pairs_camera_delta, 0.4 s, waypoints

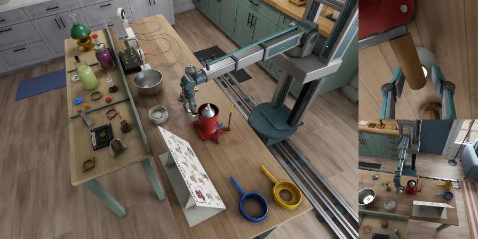R 72 -69 1384, 9 63 77, -99 14 0, 46. Camera 1071, -9 -63 -77

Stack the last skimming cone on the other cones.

position x=+0 y=+0 z=+0 grip=-46
